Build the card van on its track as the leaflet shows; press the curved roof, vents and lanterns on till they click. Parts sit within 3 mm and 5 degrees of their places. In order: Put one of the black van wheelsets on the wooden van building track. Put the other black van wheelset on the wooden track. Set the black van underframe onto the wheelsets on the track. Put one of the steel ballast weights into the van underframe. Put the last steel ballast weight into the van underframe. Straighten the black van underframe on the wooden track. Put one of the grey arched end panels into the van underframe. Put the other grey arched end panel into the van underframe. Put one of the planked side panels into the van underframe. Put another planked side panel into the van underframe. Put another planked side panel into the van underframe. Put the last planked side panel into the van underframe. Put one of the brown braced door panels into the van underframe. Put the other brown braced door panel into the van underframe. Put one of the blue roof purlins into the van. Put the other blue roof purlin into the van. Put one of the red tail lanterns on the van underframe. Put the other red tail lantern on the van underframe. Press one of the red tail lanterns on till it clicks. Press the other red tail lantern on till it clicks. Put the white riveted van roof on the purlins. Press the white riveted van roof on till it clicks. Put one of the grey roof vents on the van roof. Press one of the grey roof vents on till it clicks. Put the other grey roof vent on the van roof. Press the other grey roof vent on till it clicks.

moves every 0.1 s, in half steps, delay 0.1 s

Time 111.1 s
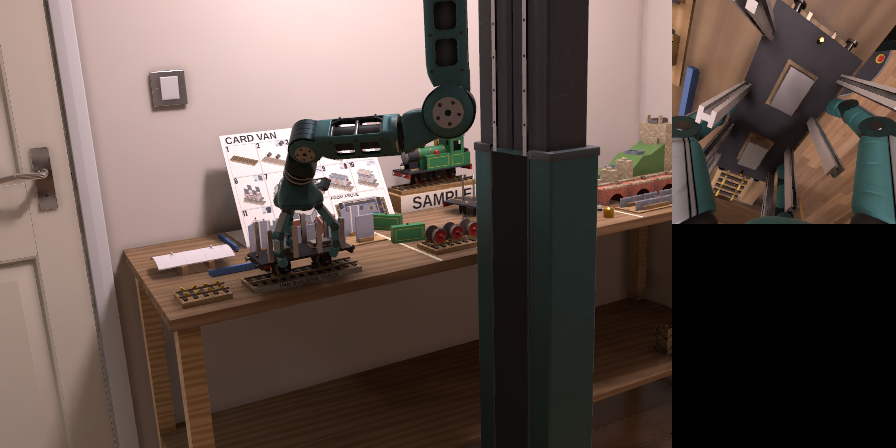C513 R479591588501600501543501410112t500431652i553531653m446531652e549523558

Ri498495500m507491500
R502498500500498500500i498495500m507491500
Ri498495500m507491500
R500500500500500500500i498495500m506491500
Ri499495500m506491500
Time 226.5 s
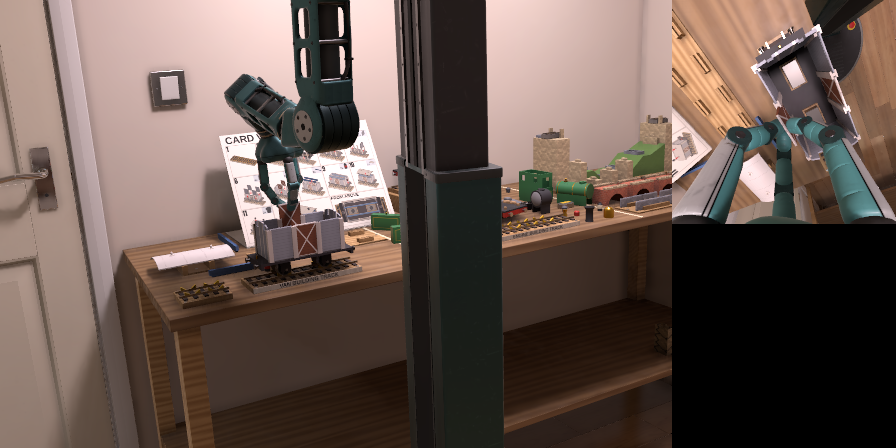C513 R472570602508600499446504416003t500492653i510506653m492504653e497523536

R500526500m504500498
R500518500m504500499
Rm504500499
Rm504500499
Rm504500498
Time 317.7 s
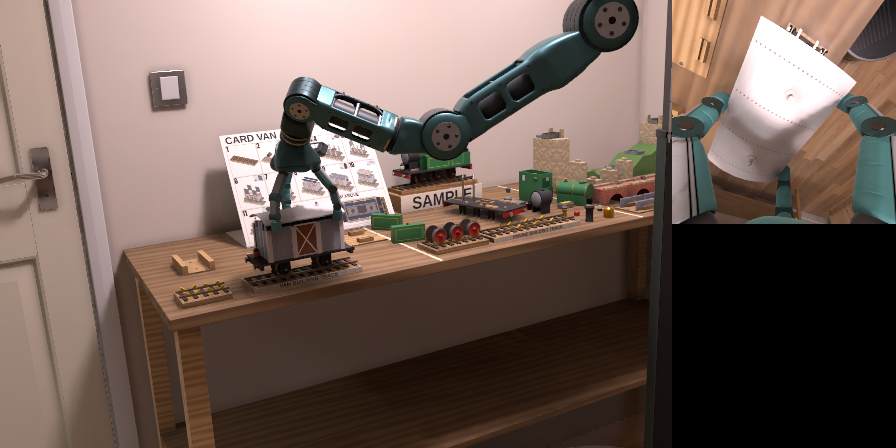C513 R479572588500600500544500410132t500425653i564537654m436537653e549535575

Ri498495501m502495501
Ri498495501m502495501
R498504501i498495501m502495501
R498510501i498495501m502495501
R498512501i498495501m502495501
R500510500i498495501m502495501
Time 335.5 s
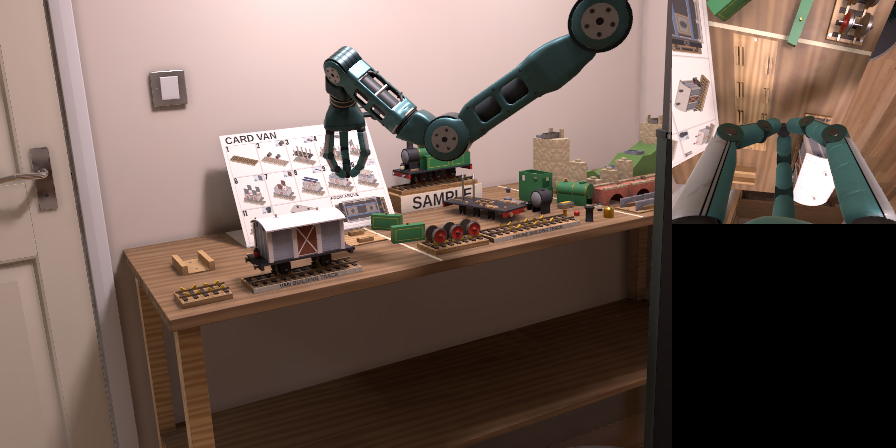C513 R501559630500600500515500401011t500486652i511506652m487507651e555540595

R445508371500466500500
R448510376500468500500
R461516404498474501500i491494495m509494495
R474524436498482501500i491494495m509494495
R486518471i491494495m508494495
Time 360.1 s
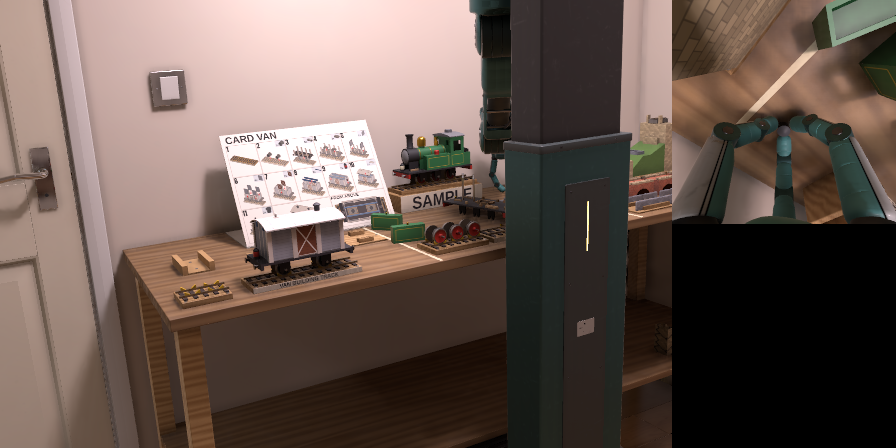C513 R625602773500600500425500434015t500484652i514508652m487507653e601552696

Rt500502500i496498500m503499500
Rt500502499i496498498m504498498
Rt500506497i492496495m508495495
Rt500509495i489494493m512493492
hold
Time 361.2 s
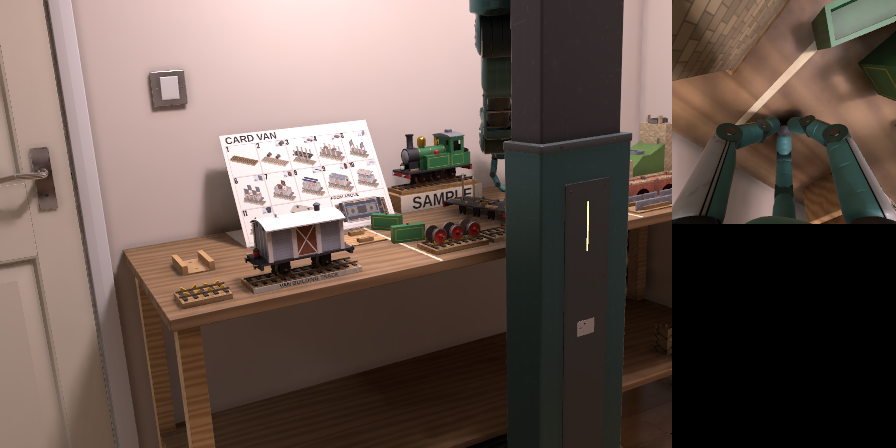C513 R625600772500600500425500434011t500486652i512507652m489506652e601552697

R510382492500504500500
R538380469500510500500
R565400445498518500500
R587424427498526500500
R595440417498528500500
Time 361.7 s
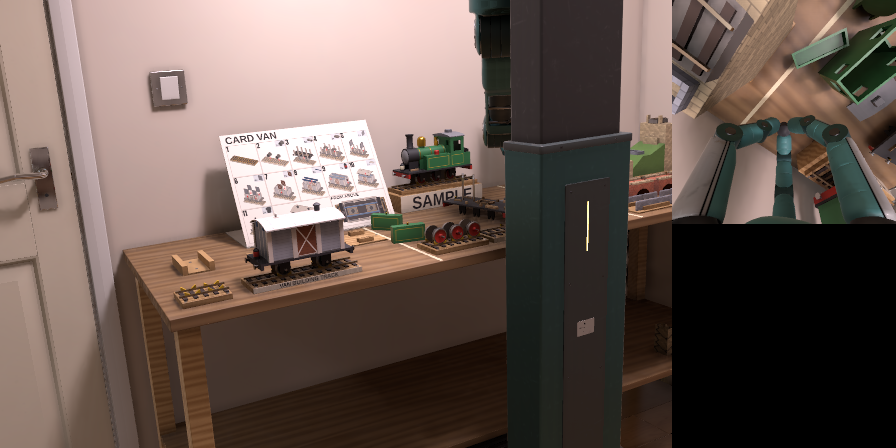C513 R634573765500600500419500442011t500486652i512507652m489506652e607549699

R595456405498530500500
R591468397498532500500
R584478389498534500500
R578486383498534500500
R566502377498534500500
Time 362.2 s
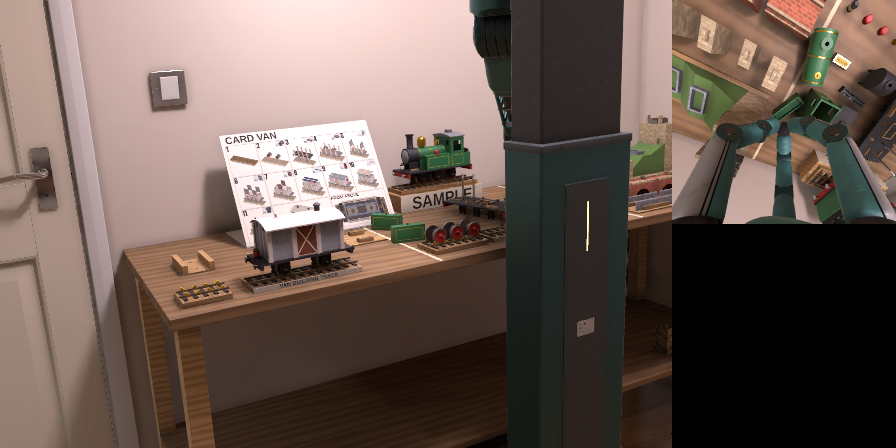C513 R657563738500600501406500467011t500486652i512507652m489506652e620552690

R556520375498534500500
R546536373498536500500
R538544373498536500500
R526556376498534500500
R514566380498532500500
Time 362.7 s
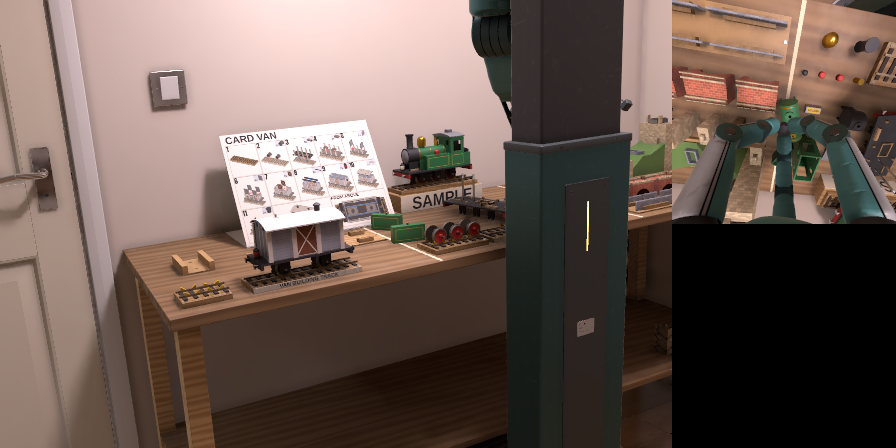C513 R670571706500600500400500498011t500486652i512507652m489506652e622563670

R506574384498532500500
R502576392500530500500
R501570426500520498500
R499558462498510498500
R500534490498504500500
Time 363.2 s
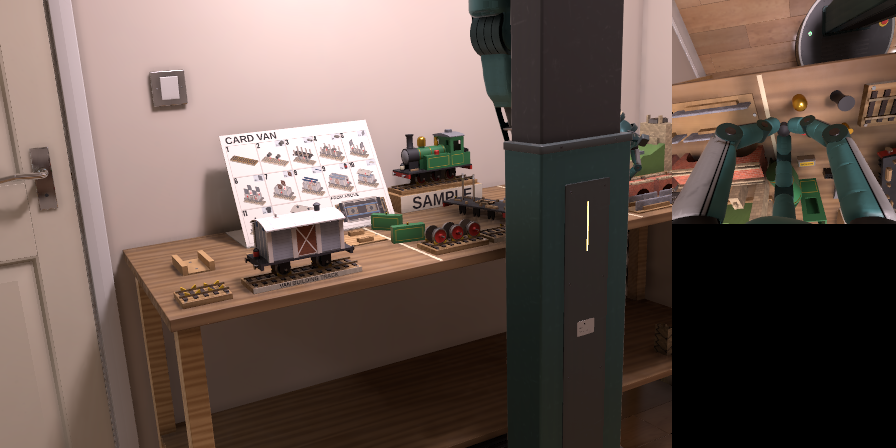C513 R672589680500600501402500522011t500486652i512507652m489506652e611572653

hold
R500500502
hold
hold
hold
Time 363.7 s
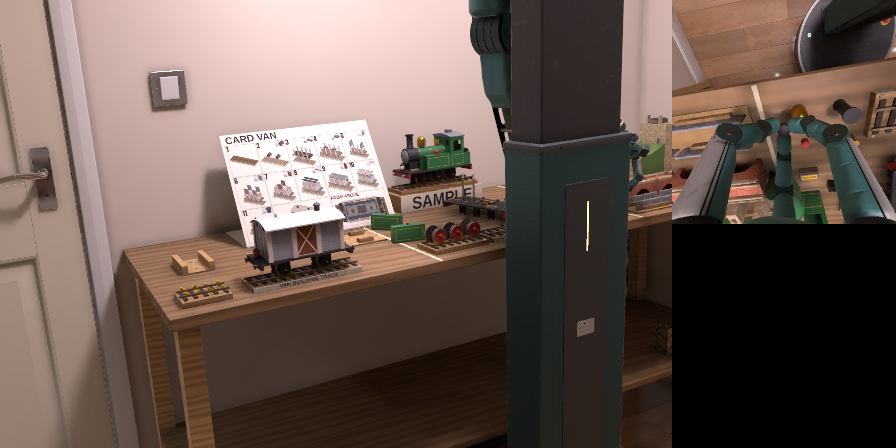C513 R672592680500600500403500523011t500486652i512507652m489506652e610572652

B495500500
B483500500
B469500500
B462500499
B467500499
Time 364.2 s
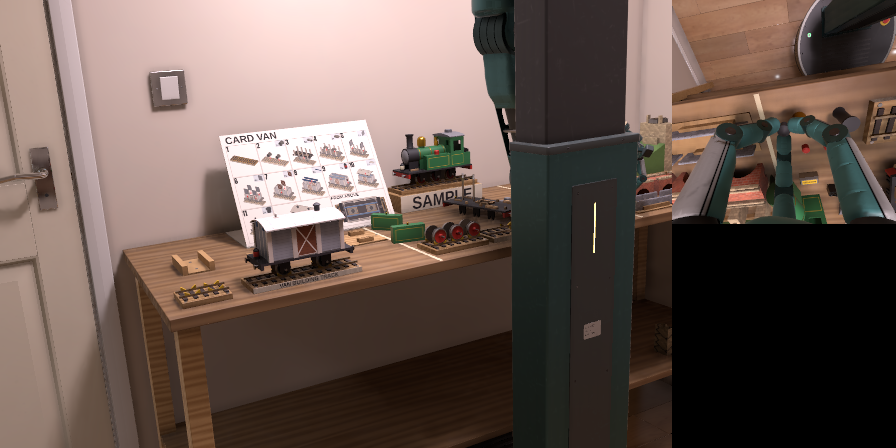C513 R675592673500600500403500523011t500486652i512507652m489506652e615572643

B482500500
hold
hold
hold
hold
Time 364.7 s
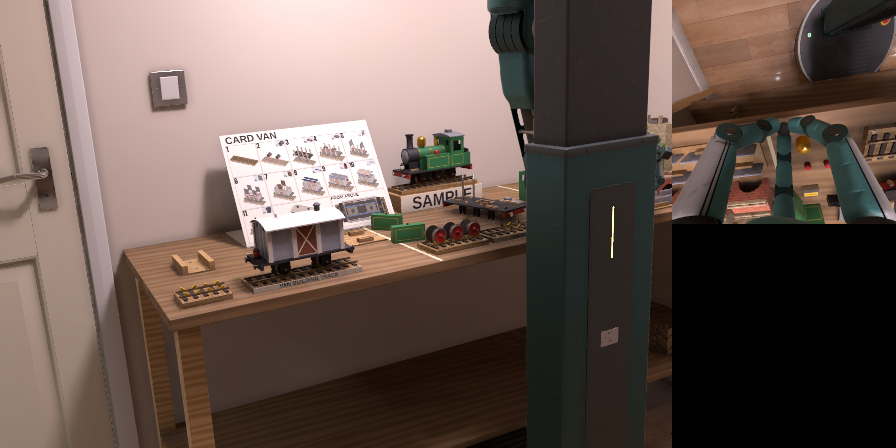C513 R678592667500600500403500523011t500486652i512507652m489506652e617572639

hold
hold
hold
hold
hold
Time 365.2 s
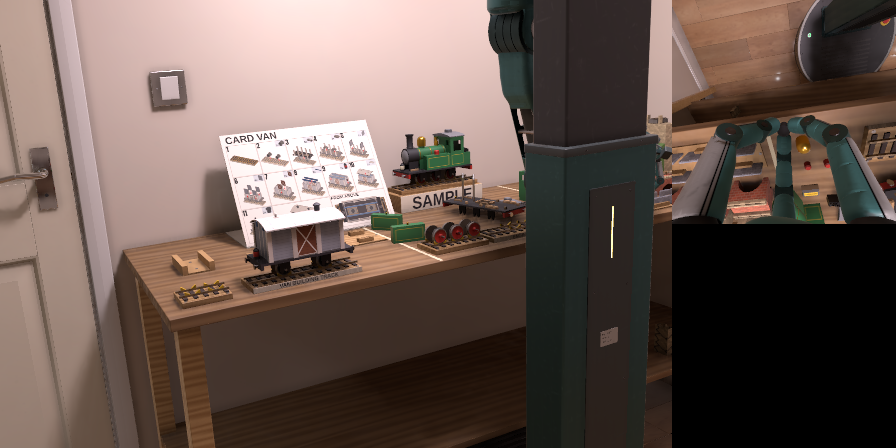C513 R678592666500600500403500523011t500486652i512507652m489506652e617572639

hold
R466490518504488498500
R431482543506472498500
R401476559508460496500i491493495m509493495
R389472566508452494500i491493495m509493495
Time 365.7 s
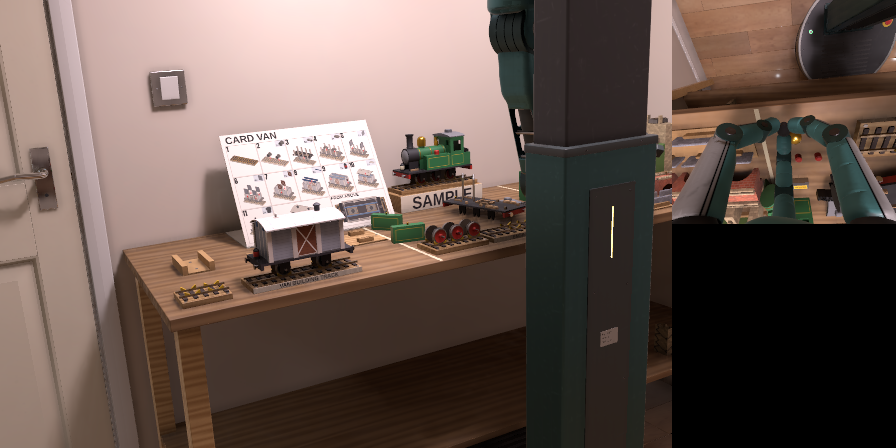C513 R669590672501600503401501510011t500486652i512507652m489506652e611573638

R383470568508448494500i491493495m509493495
R383468570508446494500i491493494m509493494
R383468572508444494500i491493494m509493494
R381470572508442492500i491493494m509493494
R379472572508442490500i491493495m509493495
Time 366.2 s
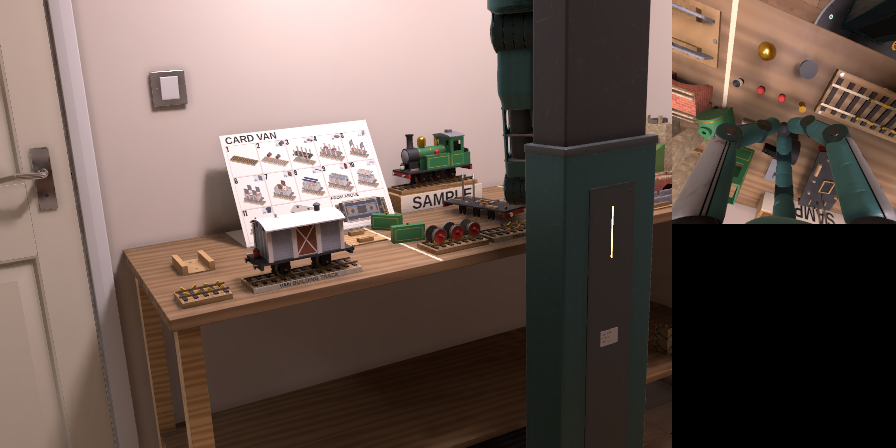C513 R639581690505599511407509463011t500486652i512507652m489506652e602574637

R381472570508444488500i491493495m509493495
R379472568508450486500i491493495m509493495
R377474564508454484500i491493495m509493495
R371478550506456484500i491493495m509493495
R366480532504456484500i491493495m509493495
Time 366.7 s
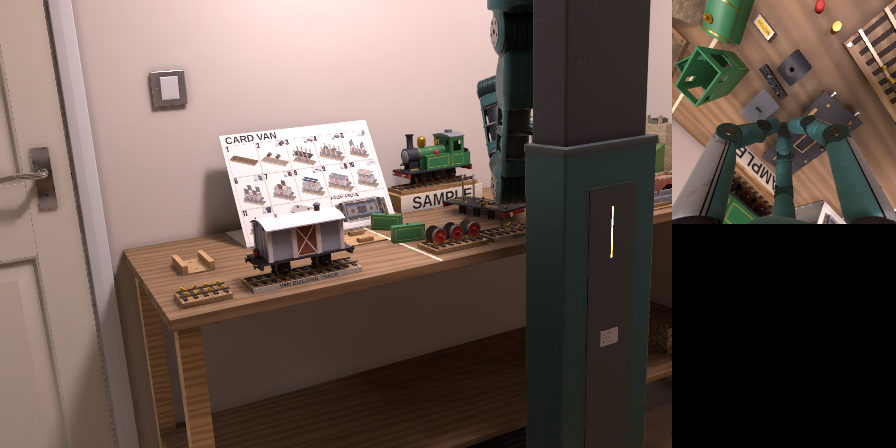C513 R607574708512597520436523427011t500486652i512507652m489506652e594573642

R364484500500456488500i491493495m509493495
R368486468496456490500i491493495m509493495
R371490446494456494500i491493495m509493495
R375490436492454496500i491493495m509493495
R377492434490452496500i491493495m509493495
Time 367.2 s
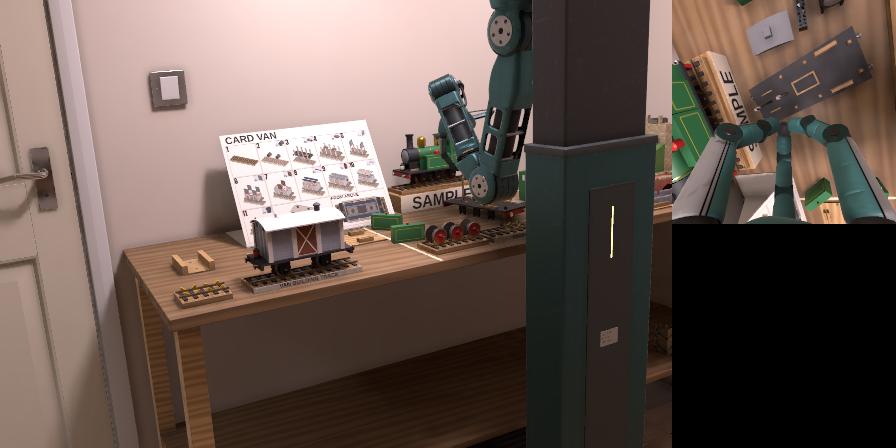C513 R573571702513596524472527408011t500486652i512507652m489506652e584572641

R379492432488452496500i491493495m509493495
R379494430488452498500i491493495m509493495
R381494428490452500500i491493495m509493495
R383494424492452500500i491493495m509493495
R385494420492454500500i491493495m509493495
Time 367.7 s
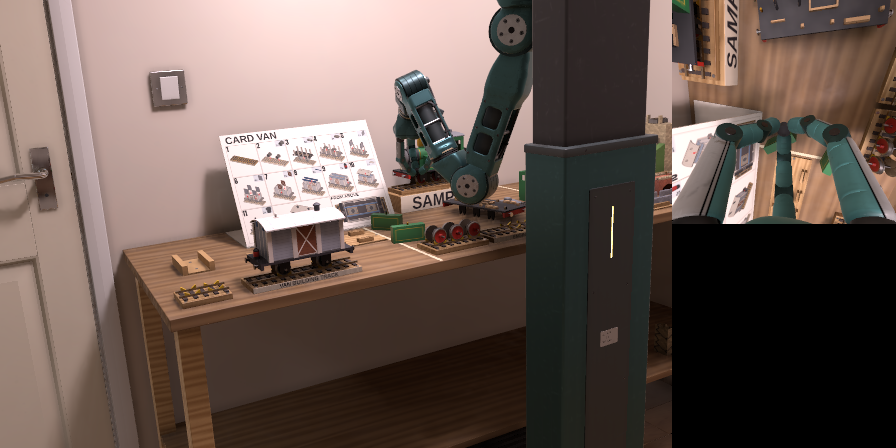C513 R541569684507598521515519403011t500486652i512507652m489506652e571570638

R387494418490454500500i491493495m509493495
R389494416490456500500i491493495m509493495
R393492409490458502500i491493495m509493495
R399490403490458504500i491493495m509493494
R409488395490458502500i491493495m509493494
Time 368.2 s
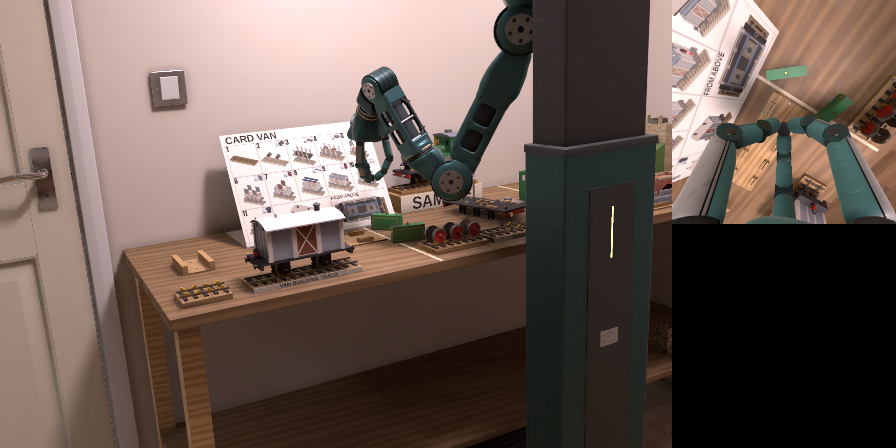C513 R512567661500599515552513415011t500486652i512507652m489506652e558565631

R418488387490460500500i491493495m509493494
R426488381490462498500i491493495m509493495
R430490379492462498500i491493495m509493495
R430490379492464498500i491493495m509493495
R430490379492466498500i491493495m509493495
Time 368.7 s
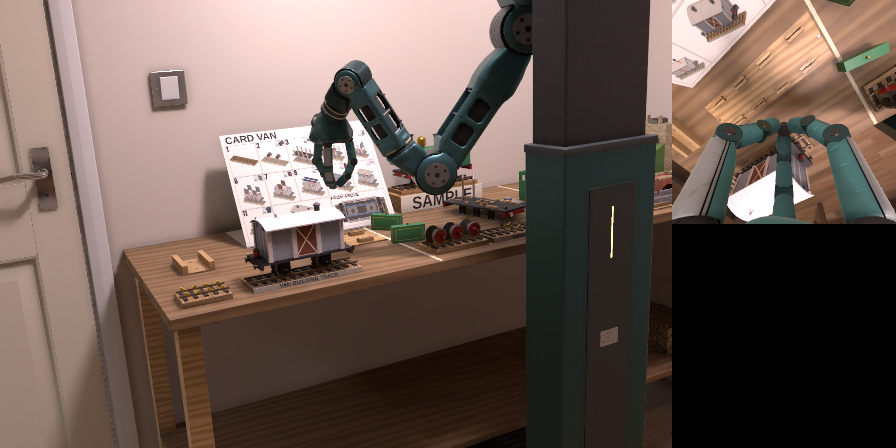C513 R492564630498600508579506438011t500486652i512507652m489506652e547558618

R430488379492468500500i491493495m509493495
R432488379492470500500i491493495m509493495
R430490379492474500500i491493495m509493495
R432494383494478498500i491493495m509493495
R445508409496484498500i491493495m509493495
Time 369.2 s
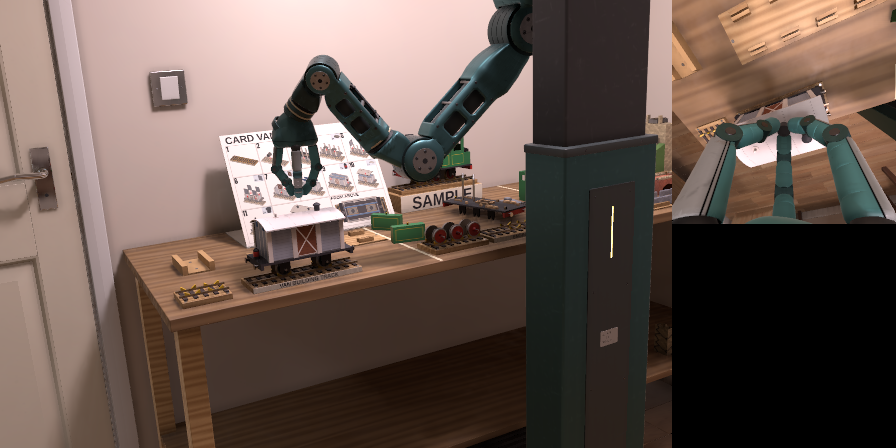C513 R474562598499600501592502461011t500486652i512507652m489506652e537546604

R463518438498490500500i491493495m509493495
R480516472498496500500i491493495m509493494
R494506492i491493495m509493494
R498500502i491493495m509493494
Ri491493495m509493495
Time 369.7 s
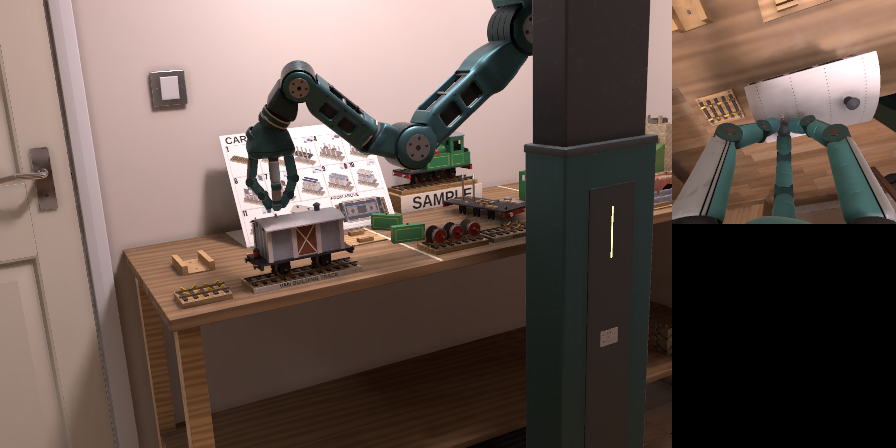C513 R467564587500600500595500467011t500486652i512507652m489506652e535543601

Ri491493495m509493495
R496508504i491493495m509493495
R496514508i491493495m509493495
R496514508i491493495m509493495
R498510504i491493495m509493495
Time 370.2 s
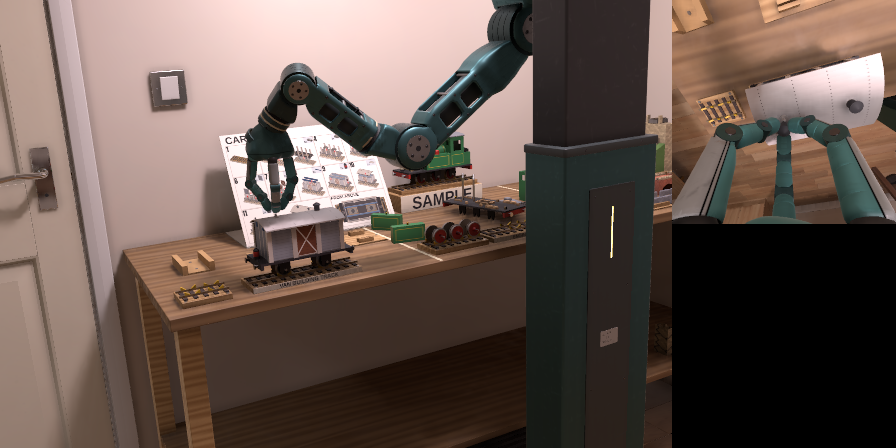C513 R467566588500600500594500467011t500486652i512507652m489506652e536543602

R500508500i491493495m509493495
R502506500i491493495m509493495
Ri491493495m509493495
Ri491493495m509493495
Ri491493495m509493495
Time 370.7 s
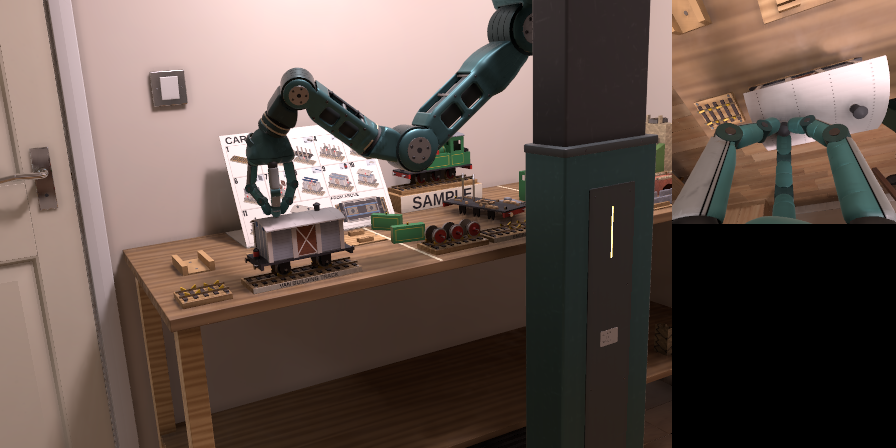C513 R467568588500600500594500467011t500486652i512507652m489506652e536544602

R500500500i491493495m509493494
Rt500505498i493495497m507495496
Rt500502499i498498499m502498499
Rt500499500i501500500m499500500
Rt500499500m499501500
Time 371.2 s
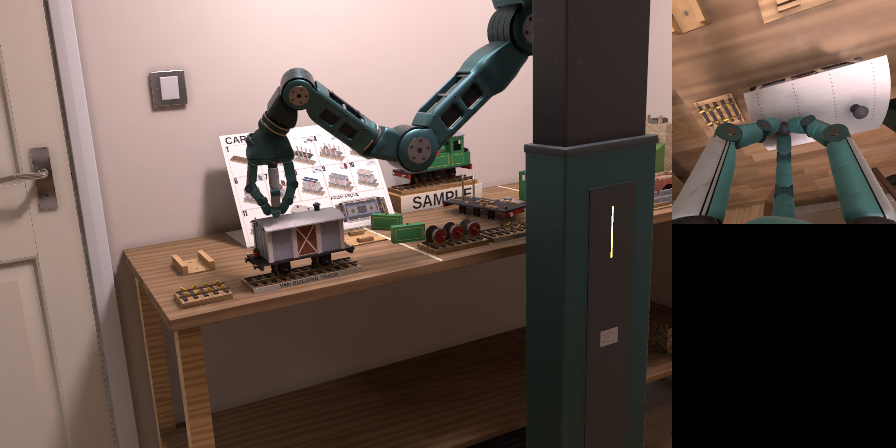C513 R466568588500600500594500467012t500485652i513507652m489507652e536544602

Rt500498500i501501500m498501500
Rt500498500i502501500m498501500
Rt500497500i503501500m498501500
Rt500499500m496502500
Rt500499500
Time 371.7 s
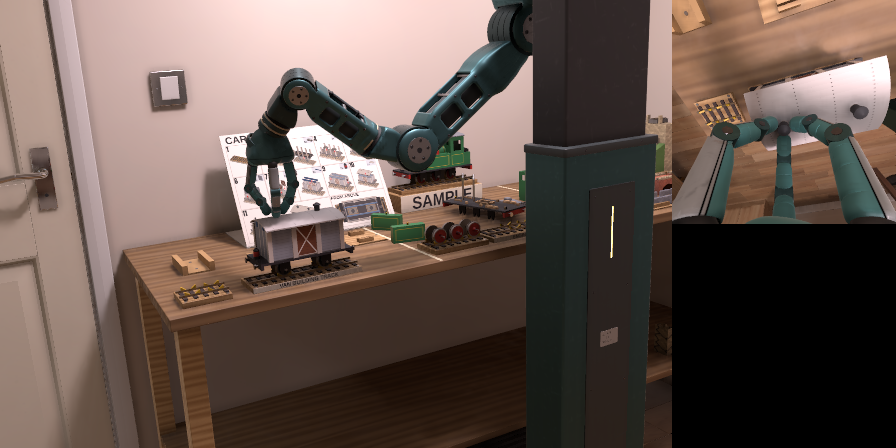C513 R466568588500600500594500467019t500482652i515509652m486508653e536544602

Rt500499500
hold
Ri501500500
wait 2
R500480500t500504500i496498500m505497500
R500466502
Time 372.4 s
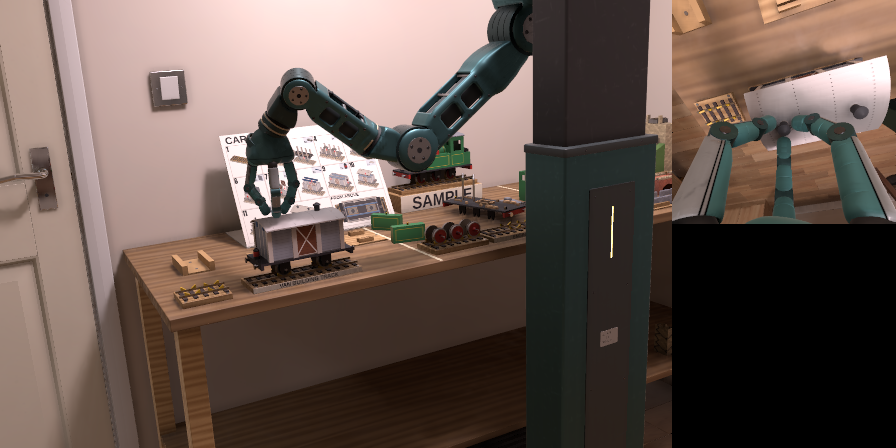C513 R467568588500600500594500467022t500481652i517510652m483510653e536543602

R500472502t500504500i496498500
Rt500504500i496497500m505497500
R500500500t500504500i496498500m505497500
Rt500504500i496497500m505497500
Rt500504500i495497500m505497499
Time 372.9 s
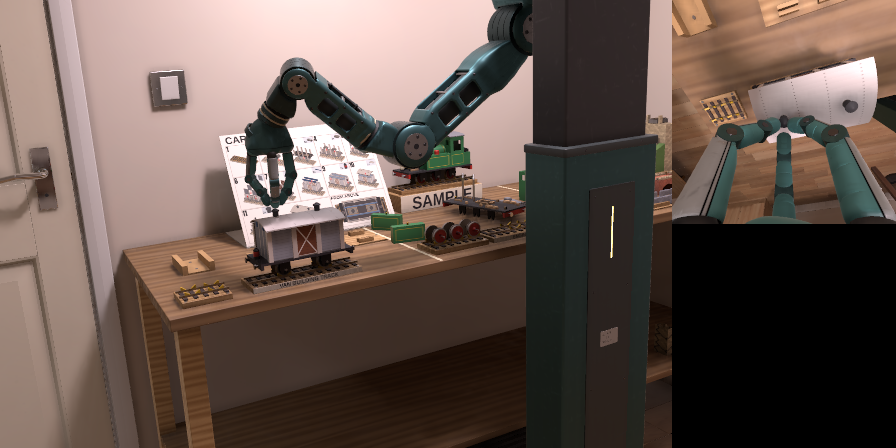C513 R466563588500600500594500467008t500487652i511506653m490506653e534542602

Rt500504501i495497500m505497500
Rt500504501i495497500m504498500
Rt500505500
Rt500505497i493496496m507496496
Rt500506497i492496496
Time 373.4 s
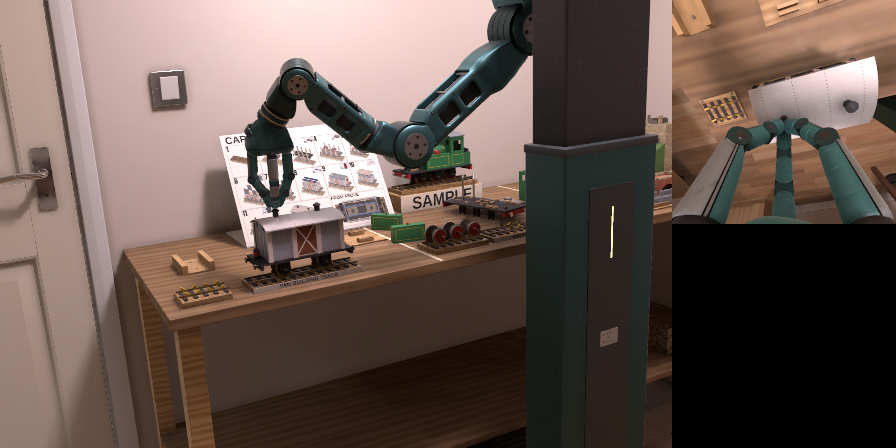C513 R466563588500600500594500467000t500492653i507504654m494504654e534542602

hold
Rm507496496
hold
R500502500
R500506500
R500508500
R500510500
R500510500
R500510502
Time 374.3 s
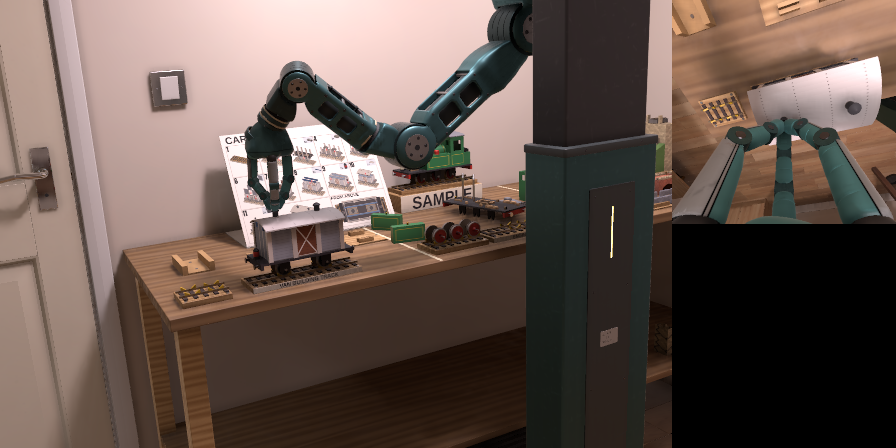C513 R466565588500600500594500467000t500492653i507504654m494504654e535542602

R500512502
Ri494496496
hold
Rt500505497
hold
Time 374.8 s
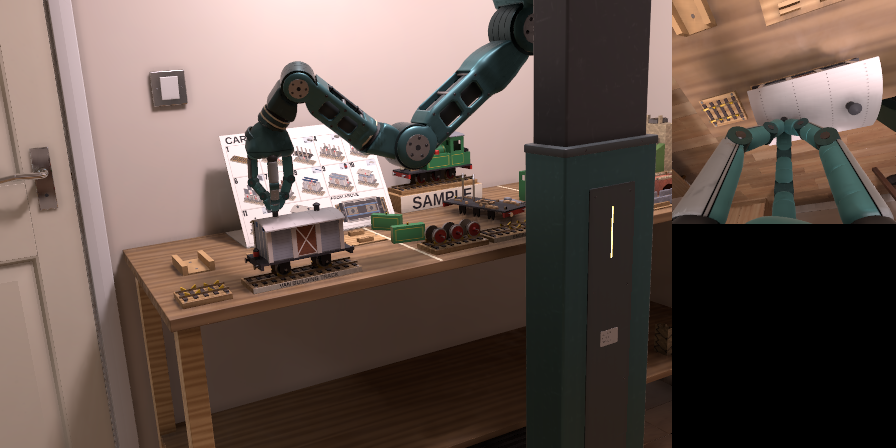C513 R466565588499600500595500467000t500492653i507504653m494504653e535543602

R502514500t500504498
R502518500t500504498
R504522500
R504524502
R502526502
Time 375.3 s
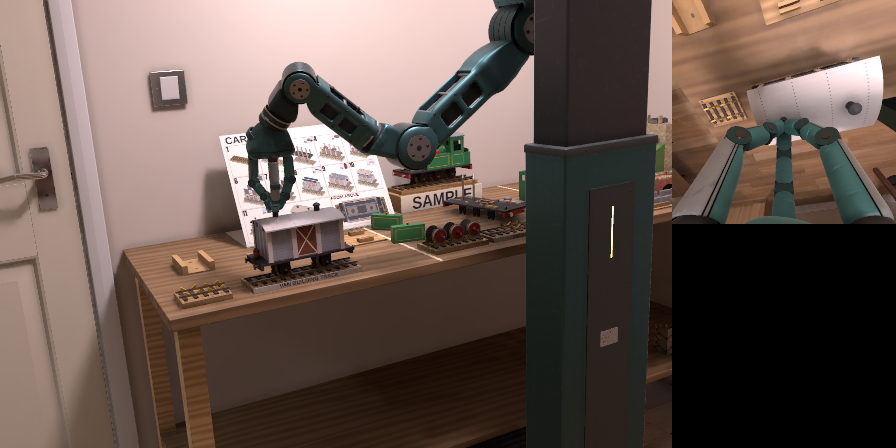C513 R467565588499600500594501467000t500492653i507504653m493504654e536543602

Rt500507496i491495495m510494494
Rt500507497i490494495
Rm511494494
hold
R502524500
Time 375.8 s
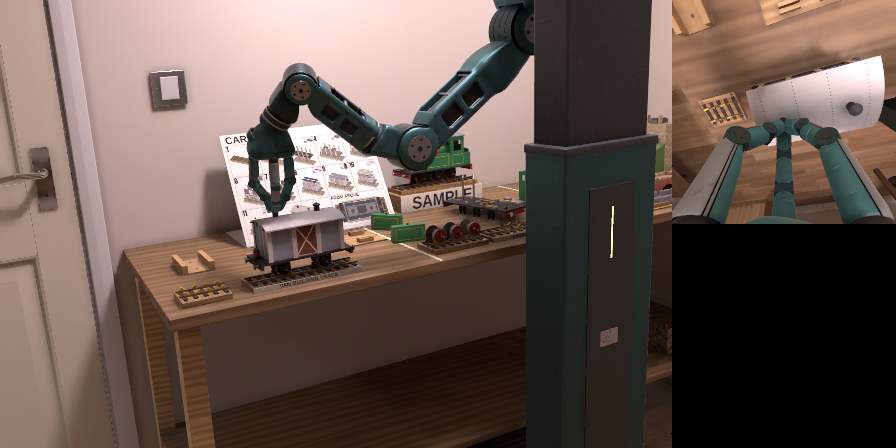C513 R467565588498600500594501467000t500492653i507504654m493504654e536543602

R502528500
R502530500
R502534502
R502536502
R502538502
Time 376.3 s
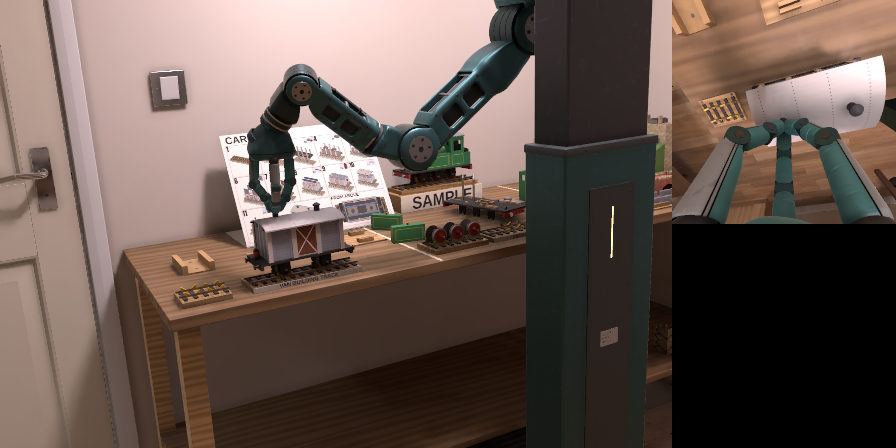C513 R467566588498600500594502467000t500492653i507504653m493504653e536544602

hold
hold
R500520502
R498504502
R496492502
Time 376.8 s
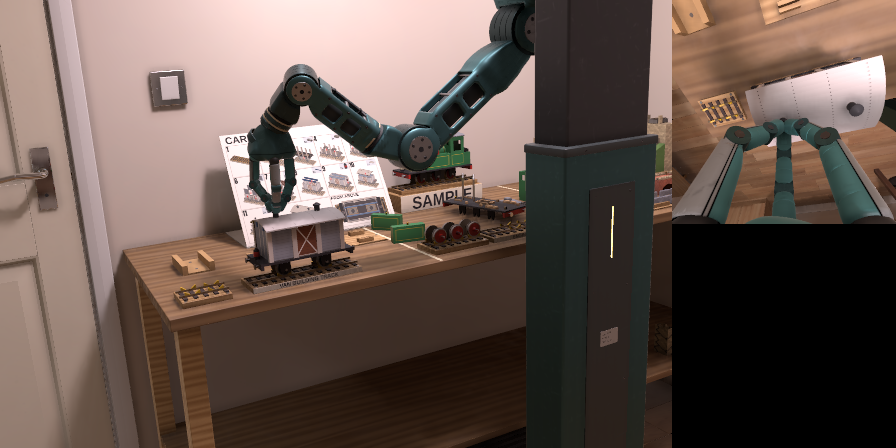C513 R467566588499600500595501467000t500492653i507504654m493504654e536543602

R498478502
R500464502t500508497i489493494m512493494
R500460500t500508496i488493493m512493493
R500476500t500509495i487493492m513493492
R500492500t500510494i486492491m514492491
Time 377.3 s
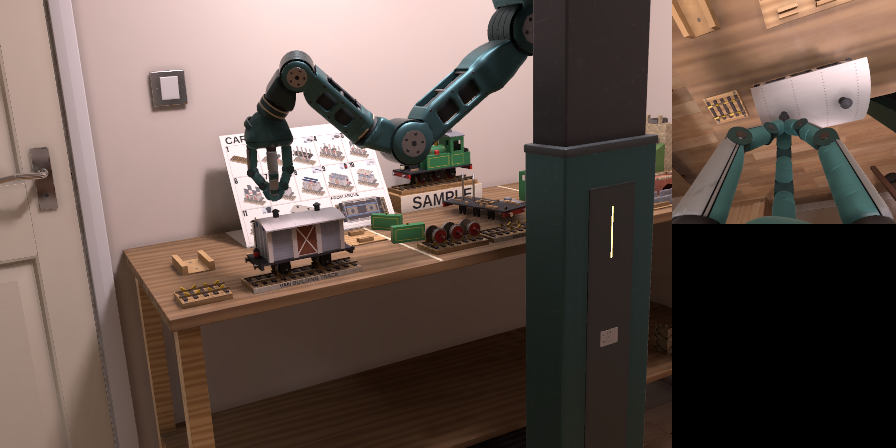C513 R466559588500600500594500467000t500493653i506504654m494503654e533540601

Rt500511494i485491490m515492490
Rt500512494i484491490m516491490
Ri483490489m517490489
Rt500510495i486492491m514492491
R500498500t500506496i490494493m510494493
R500496500t500491499i505503498m495503498
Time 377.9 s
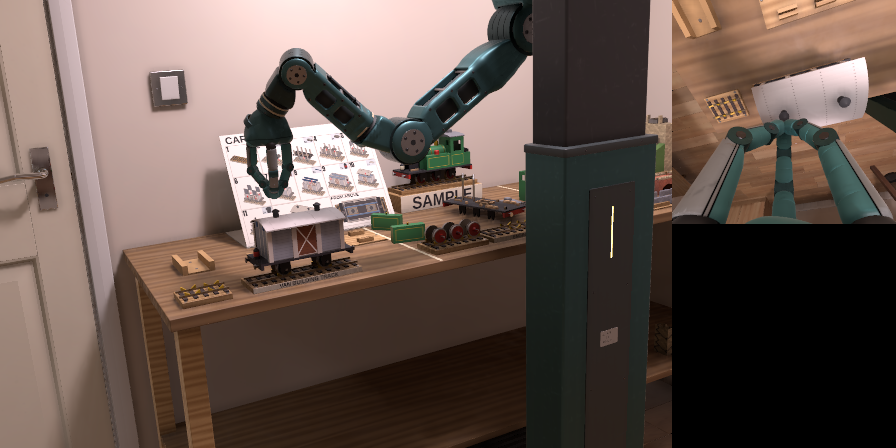C513 R466559588500600500594500467000t500493653i506504653m494503654e533540601

R500492500t500474500i522513499m478513499
R500490500t500470501i527516500m472516500
R500490500
R500490500t500490500
R500490500m496503500
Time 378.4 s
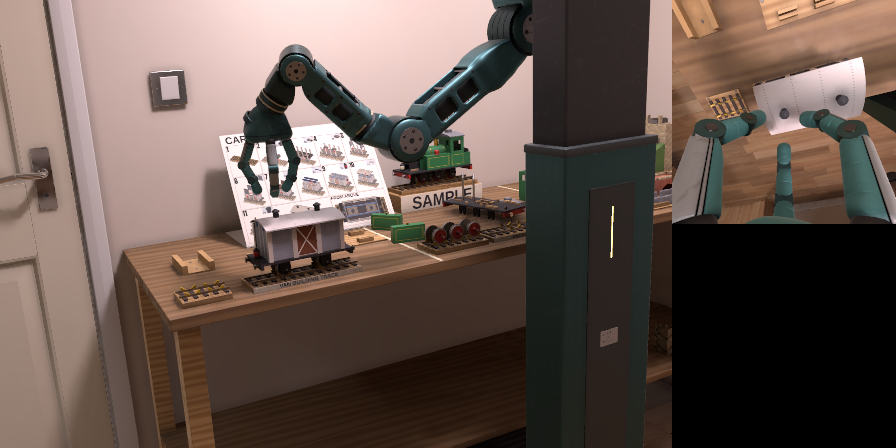C513 R466557588500600500594500467056t500463653i531518653m469518653e532538601

R500492500
R500494500i500500499
hold
hold
hold
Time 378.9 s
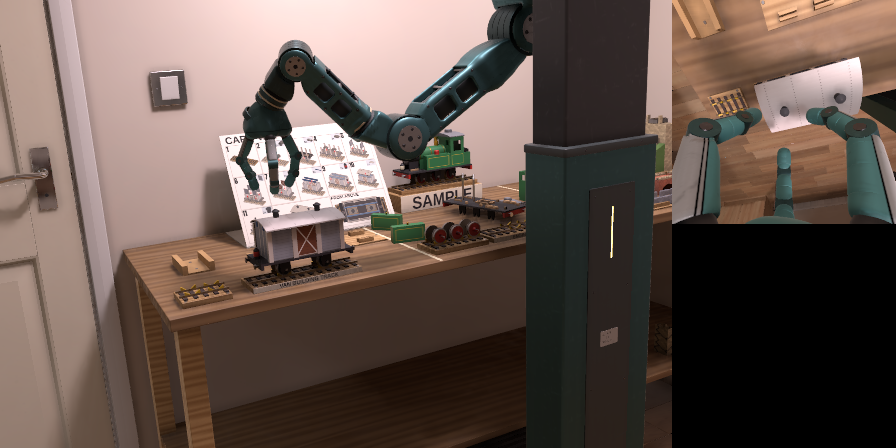C513 R466555588500600500594500467061t500461653i533519652m466519653e532538601

R500496500i500500501
R500484500e500484500
R500468500e502468500
R502452500e500456500
R502448500e498454500
R500452500e498456500
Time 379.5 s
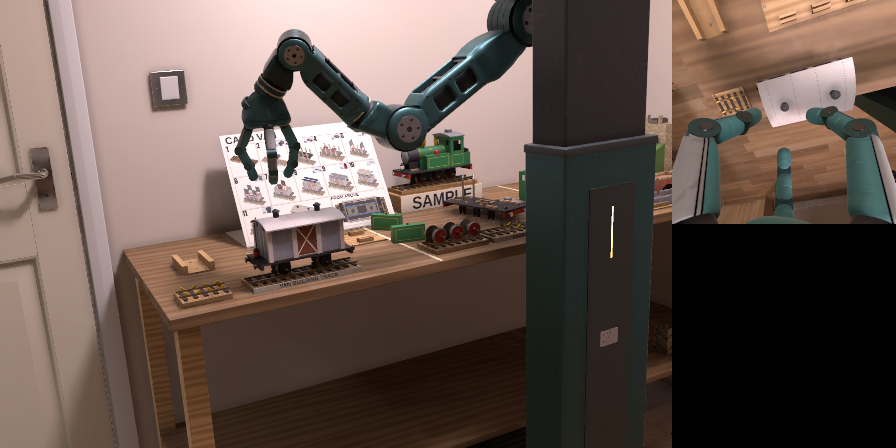C513 R466547588500600500594500467061t500461653i533519653m466519653e531529600

R500458500e500458500
R500458500e500458500
R500460500e502460500
R500470500e504466502
Re506482502
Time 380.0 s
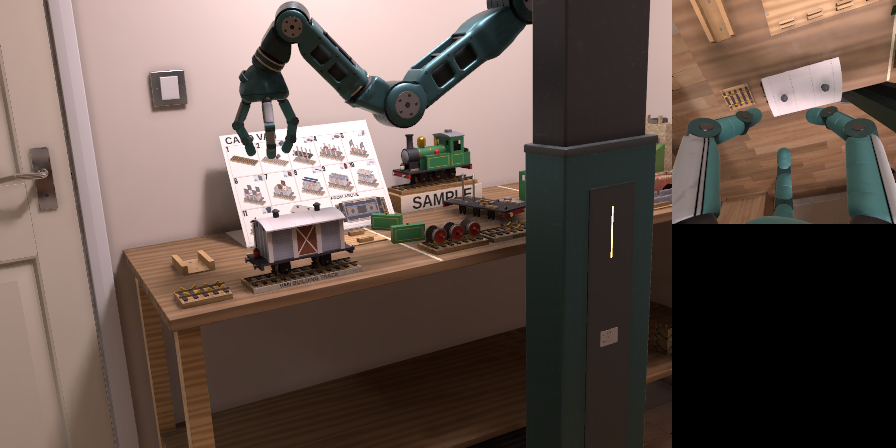C513 R466536588500600500594500467061t500461653i533519653m466519653e531518600

hold
hold
hold
hold
hold
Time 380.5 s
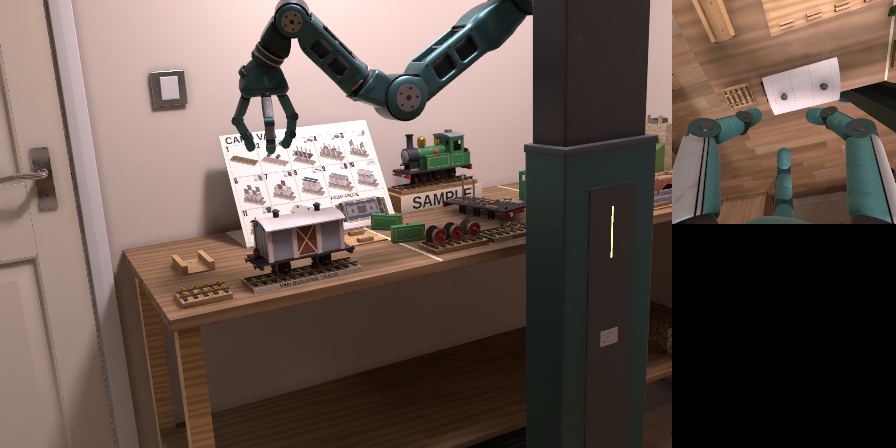C513 R466535588500600500594500467061t500461653i533519653m466519653e532518601

hold
hold
hold
hold
hold
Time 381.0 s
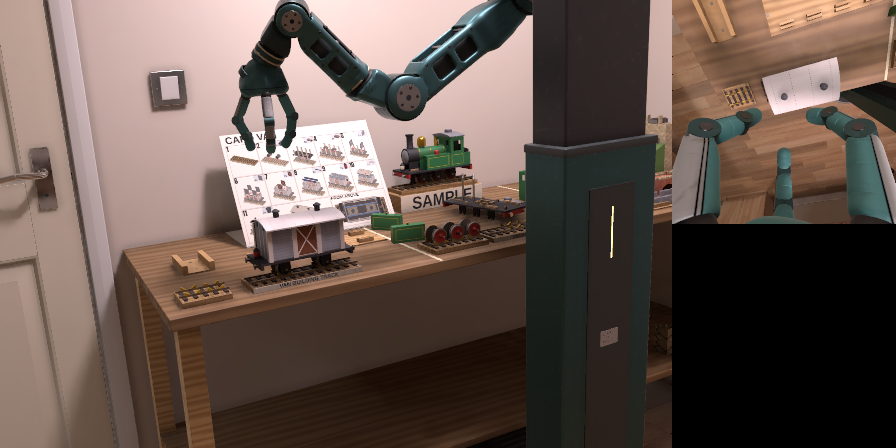C513 R466535588500600500594500467061t500461653i533519653m466519653e532518601

hold
hold
hold
hold
hold
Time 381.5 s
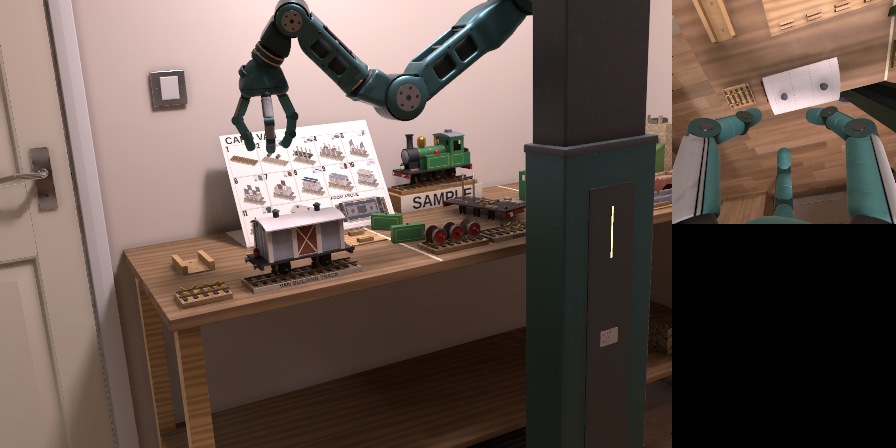C513 R466535588500600500594500467061t500461653i533519653m466519653e532518601

done
